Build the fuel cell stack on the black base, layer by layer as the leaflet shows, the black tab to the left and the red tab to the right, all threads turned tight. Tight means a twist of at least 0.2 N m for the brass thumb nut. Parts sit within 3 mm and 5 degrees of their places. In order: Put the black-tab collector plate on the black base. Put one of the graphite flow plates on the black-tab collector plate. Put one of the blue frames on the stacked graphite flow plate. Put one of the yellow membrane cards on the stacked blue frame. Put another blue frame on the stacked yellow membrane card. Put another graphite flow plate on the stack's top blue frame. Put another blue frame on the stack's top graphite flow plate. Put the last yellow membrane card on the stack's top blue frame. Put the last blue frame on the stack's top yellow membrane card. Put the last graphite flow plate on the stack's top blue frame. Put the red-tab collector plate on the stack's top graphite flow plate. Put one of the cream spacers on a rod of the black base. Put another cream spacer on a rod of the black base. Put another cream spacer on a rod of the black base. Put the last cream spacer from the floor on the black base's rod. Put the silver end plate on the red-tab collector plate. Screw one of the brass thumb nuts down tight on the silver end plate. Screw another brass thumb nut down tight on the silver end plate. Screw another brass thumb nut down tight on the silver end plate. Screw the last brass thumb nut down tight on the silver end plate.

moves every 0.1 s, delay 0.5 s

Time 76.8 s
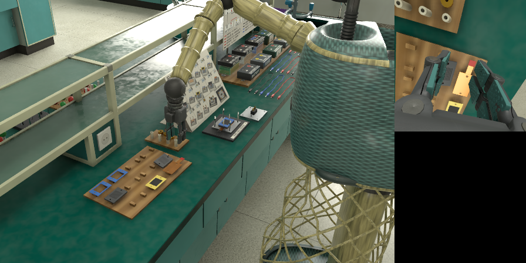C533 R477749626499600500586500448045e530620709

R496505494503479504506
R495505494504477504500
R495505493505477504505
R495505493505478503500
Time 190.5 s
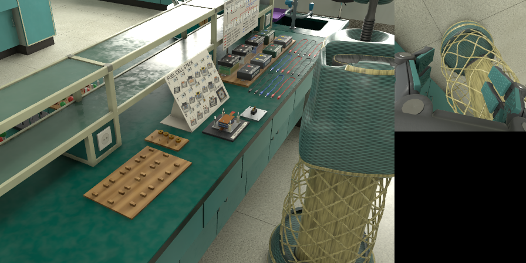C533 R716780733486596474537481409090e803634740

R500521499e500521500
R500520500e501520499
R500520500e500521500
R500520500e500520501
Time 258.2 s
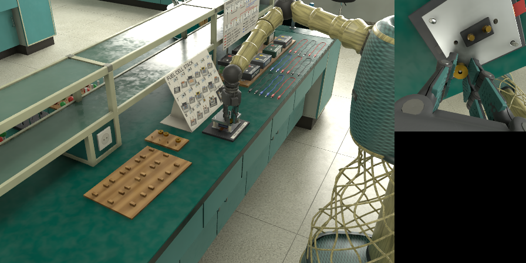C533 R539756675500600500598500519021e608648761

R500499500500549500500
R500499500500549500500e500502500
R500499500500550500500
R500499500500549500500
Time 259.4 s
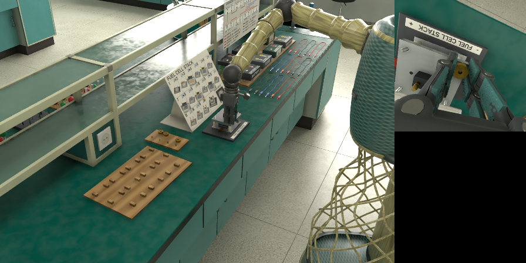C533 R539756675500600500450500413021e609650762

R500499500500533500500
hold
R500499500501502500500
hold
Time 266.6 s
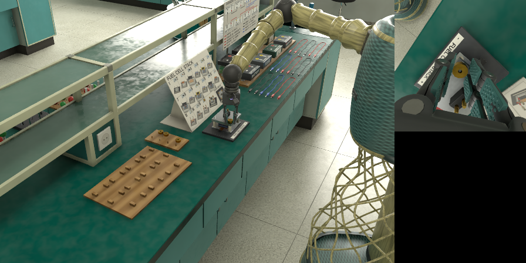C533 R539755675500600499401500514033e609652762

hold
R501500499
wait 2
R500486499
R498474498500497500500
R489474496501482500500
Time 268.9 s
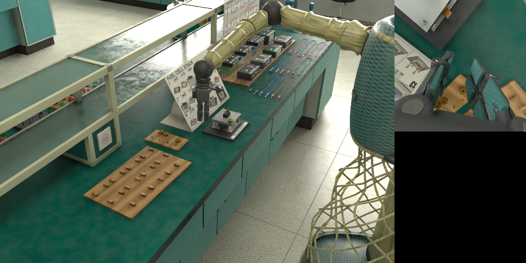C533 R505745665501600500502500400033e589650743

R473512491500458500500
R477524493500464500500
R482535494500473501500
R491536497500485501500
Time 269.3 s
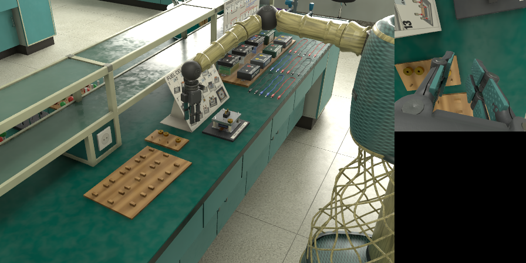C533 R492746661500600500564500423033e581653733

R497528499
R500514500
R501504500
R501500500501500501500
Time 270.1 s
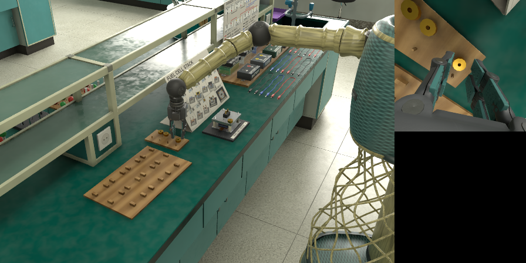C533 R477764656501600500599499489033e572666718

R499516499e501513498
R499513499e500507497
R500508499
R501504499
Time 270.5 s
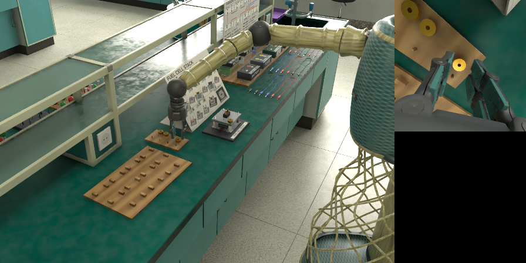C533 R477764656500600500599500489033e572666718

R500500500
R500500500500500500485
hold
hold
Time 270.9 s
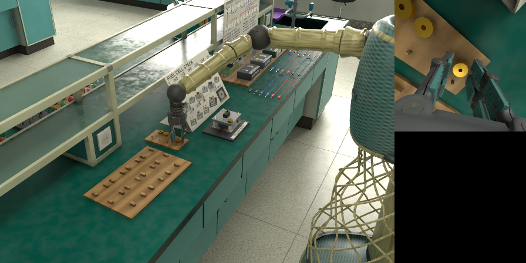C533 R477770656500600500599500489033e572670717

hold
hold
R500499500500500500495
hold
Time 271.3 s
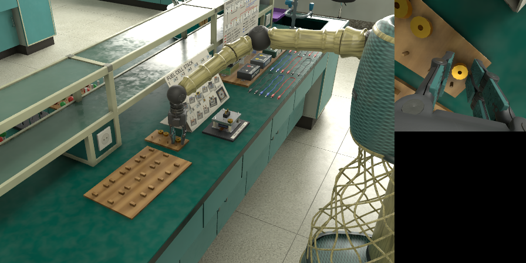C533 R477772656500600500599500489028e572671717

hold
hold
R500486499
R500471499
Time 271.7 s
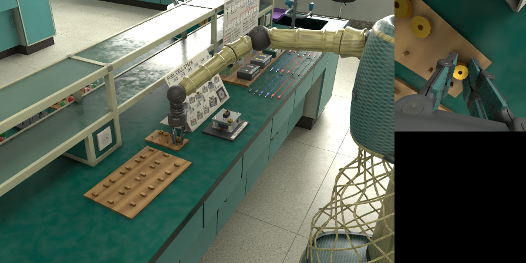C533 R477772656500600500599500489021e572671717

R501457500
R504452502500498500500
R513454511500488500500
R524464521500476499500
R533479530499467499500
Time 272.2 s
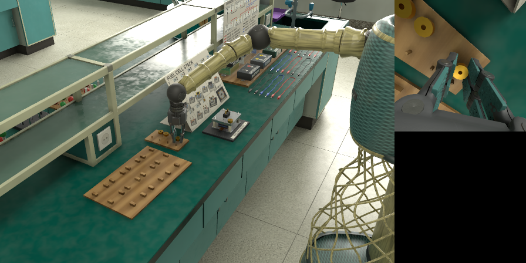C533 R477767656500600500599500489021e572670717

R539492535499461499500
R541499536500459499500e533501543
R541501536501459499500
R542502536501459499500
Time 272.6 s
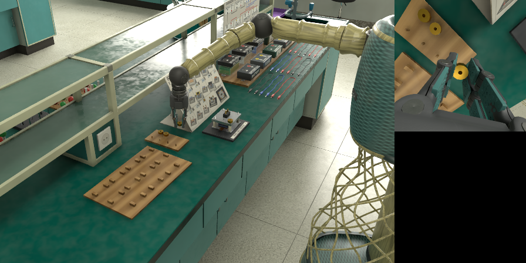C533 R481748659499600501600501502021e575658724

R542501537500458499500
R541500537500458498500
R541500536500459498500
R541501536500459499500e542503531
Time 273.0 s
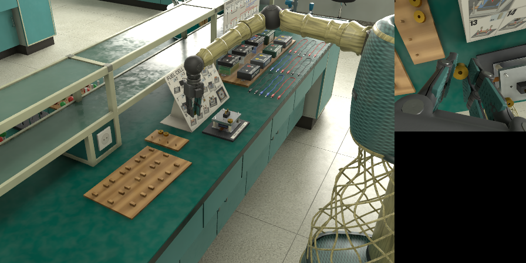C533 R497744674499600500582501557021e589654743

R540501534501461499500e543504529
R532502527501469499500
R522504518500478499500
R510502509500489499500
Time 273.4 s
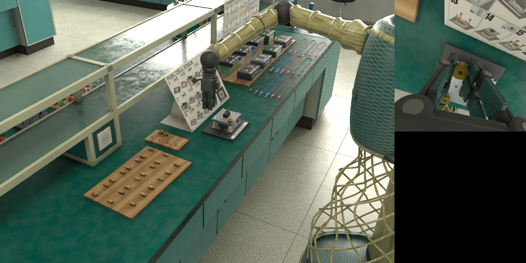C533 R515744690499600500532501595021e606653759

R503501502500497500500
hold
hold
R500507500500498500500
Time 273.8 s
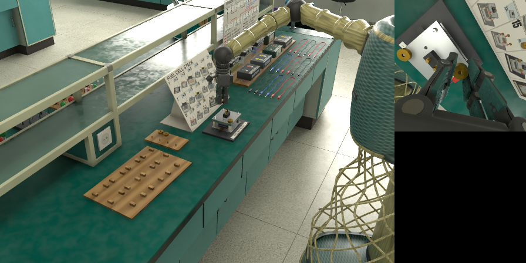C533 R531745704500600500481500598021e623654772

R500515500500497500500
R500517500
R500514500
R501511499
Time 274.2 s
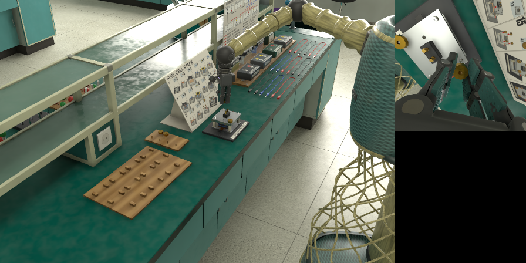C533 R532745705500600500475500597021e626654773

R501507499
R500506499
R500506499
R500504499
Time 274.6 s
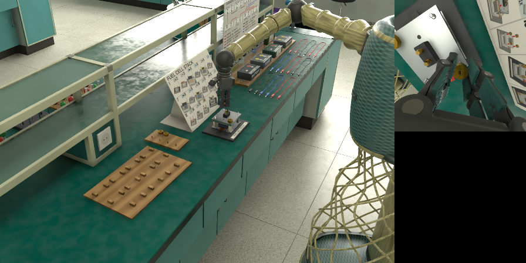C533 R532751706500600500472501596021e625656773

R500502499500503500500
R500502499500520500500
R500502499500540500500e501505501
R500502499500548500500
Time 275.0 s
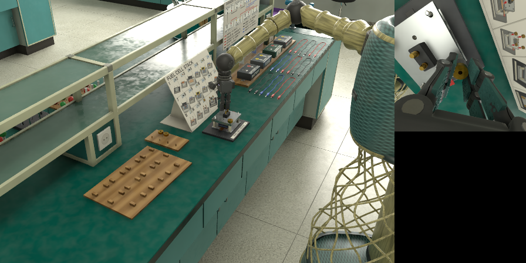C533 R532755705500600499472501596021e625657773

R500502499500550500500
R500502499500550500500
R500502499500550500500e501503501
R500501499500550500500
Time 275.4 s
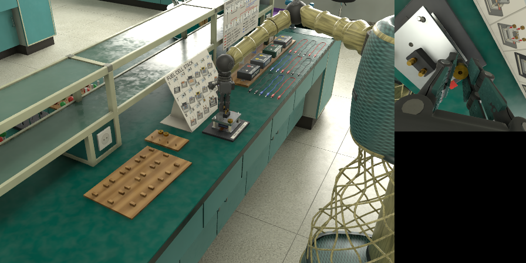C533 R532756705500600500494500600021e624657772

R500501500500550500500
R500501499500550500500e500503501
R500501499500550500500
R500501499500550500500
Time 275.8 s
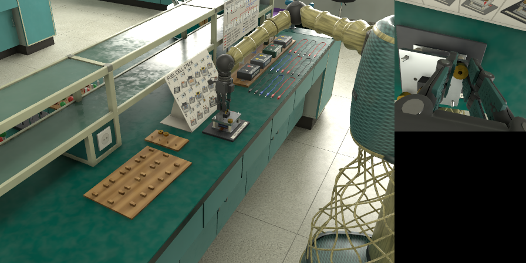C533 R532756705500600500564500577021e624658772

R500501499500550500500
R500501499500550500500
R500501500500550500500
R500501500500550500500
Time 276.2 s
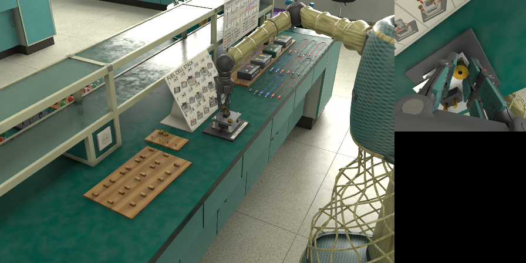C533 R532756705500600500599500511021e625659773

R500501499500550500500
R500501499500550500500
R500501499500549500500
R500501499500549500500
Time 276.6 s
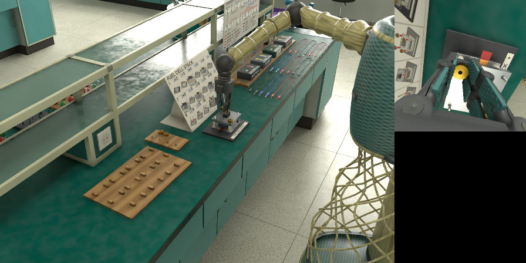C533 R532756705500600500580500439021e624659772

R500501499500550500500
R500501499500550501500
R500501499500550501500
R500501499500549500500
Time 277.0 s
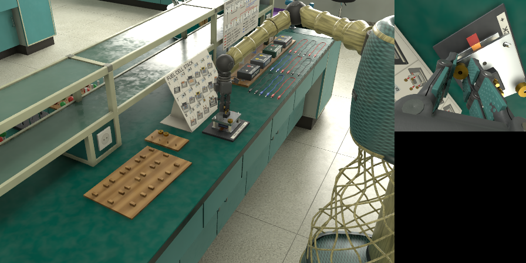C533 R532756705500600500516500401021e624658772

R500501499500549500500
R500501499500550500500
R500501499500550500500
R500501499500550500500
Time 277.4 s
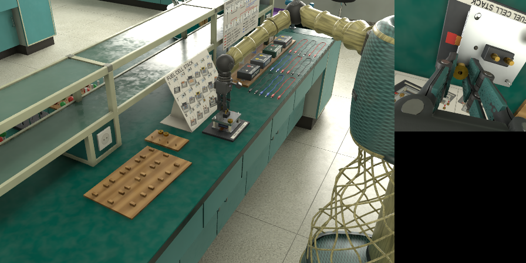C533 R532756705500600500443500418021e624657772

R500501499500550500500
R500501499500540500500
R500501499500520500500
Re509526505
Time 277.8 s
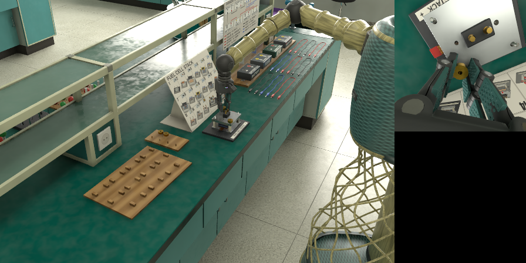C533 R532756705500600500402500479021e624657772

Re509526505
hold
R500501499500500500510
R500501499500500500508
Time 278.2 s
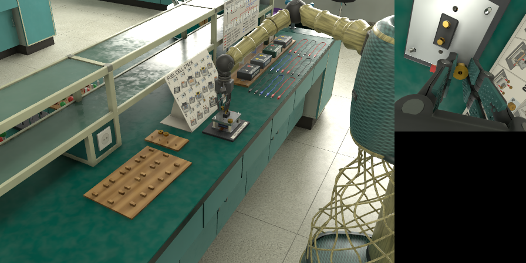C533 R532756705500600500409500542021e623656772

hold
hold
R501499500500491500500
R501499500500471500500
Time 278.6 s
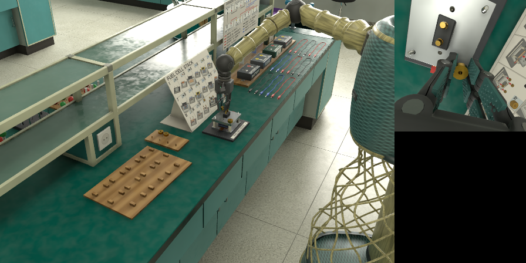C533 R532756705500600500410500543021e623656772

R500500499500456500500
R500500499500451500500
R500499499500450500500e500501500
R500499499500450500500
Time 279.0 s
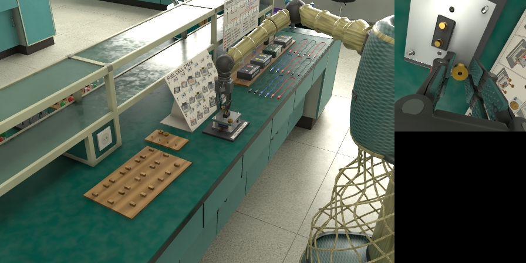C533 R532756705500600500409500541029e623656772

R500500500500451500500
R500500500500451500500
R500499499500451500500e500501500
R500499499500451500500
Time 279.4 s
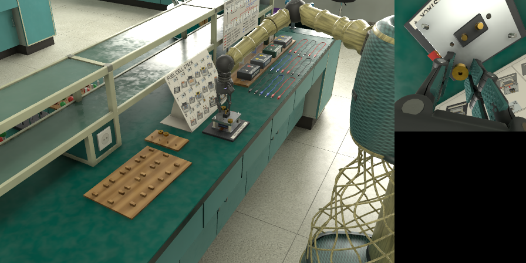C533 R532756705500600500403500477029e623655772

R501499500500451500500
R500499500500451500500
R500499499500451500500e500501500
R500500499500450500500
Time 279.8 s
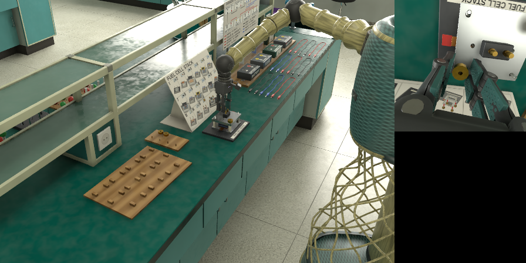C533 R532756705500600500446500416029e623655772

R500500499500450500500
R500499499500451500500
R501500499500451500500e500502500
R501500500500451500500
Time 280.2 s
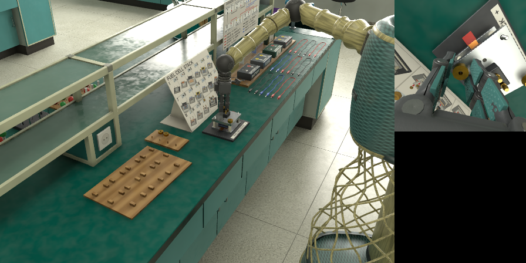C533 R532756706500600500518500402029e623654772

R500500500500451500500
R499499499500451500500
R500500499500451500500e500503500
R501500500500451500500
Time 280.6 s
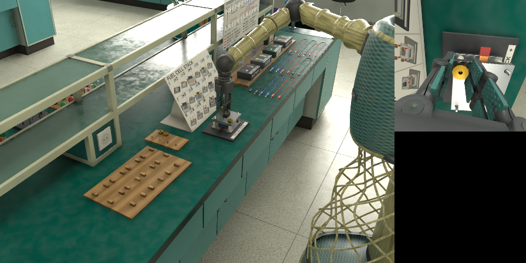C533 R532756705500600500581500442029e623654771

R501500500500451500500
R500499499500450500500
R500500499501450500500
R500499499501451500500e500500500
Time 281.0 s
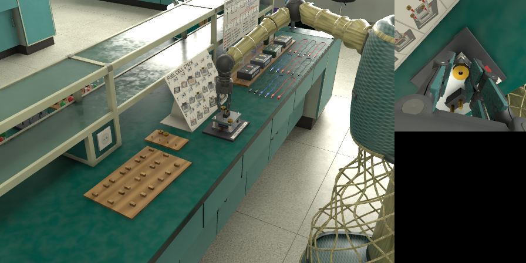C533 R532756705500600500599500513029e623654771

R500499499500451500500
R500499500500451500500
R500499500500452500500e500500500
R500499499500468500500
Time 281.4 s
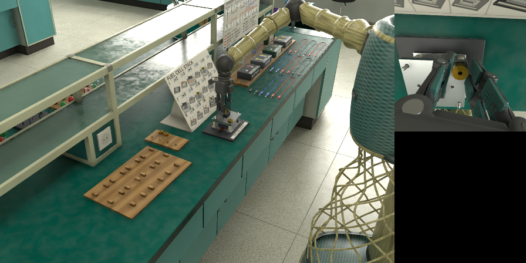C533 R532756705500600499562500578029e623654771

R500500499500488500500
hold
R500500500500500500488
hold
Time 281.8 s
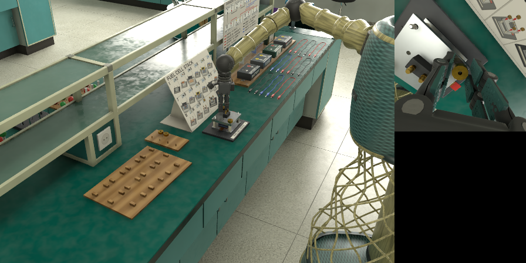C533 R532756706500600500491500600029e623653771

hold
hold
R500499499501501500500
R500499499501517500500
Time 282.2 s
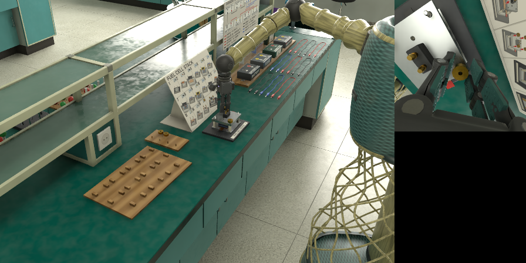C533 R532756705500600499472501596029e623654771

R500499499500537500500
R500499499500547500500e500502500
R500499499500549500500
R500499499500550500500
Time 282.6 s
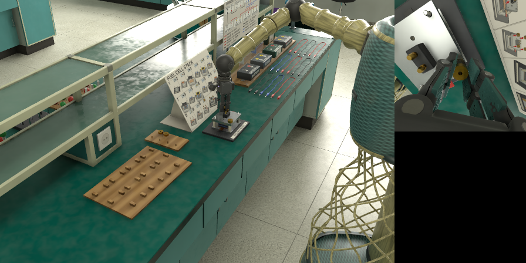C533 R532756705500600499472501596021e623654771

R500499499500550500500e500501500
R500499499500549500500
R500499499500549500500
R500499499500549500500e501503501
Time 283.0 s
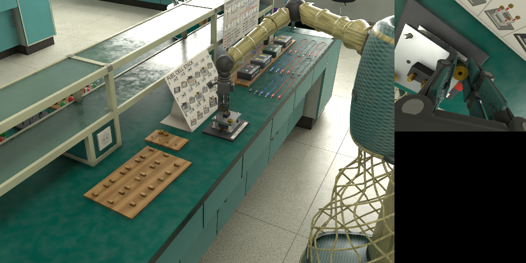C533 R532756705500600500527500596021e623654771

R500499499500549500500
R500499499500550500500
R500499499500550500500
R500499499500549500500
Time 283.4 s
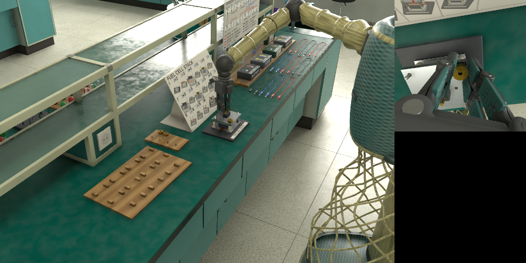C533 R532756706500600500586500551021e623654771

R500499499500549500500e503503502
R500499499500549500500
R500499499500549500500
R500499499500550500500
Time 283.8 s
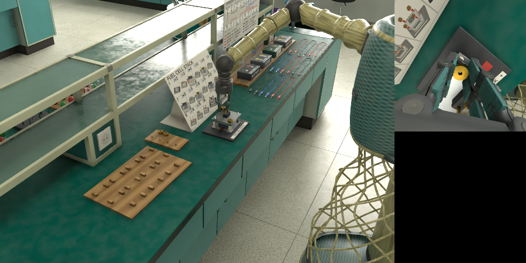C533 R532756705500600500597500477021e623654771

R500499499500550500500e500502500
R500499499500549500500
R500499499500549500500
R500499499500550500500
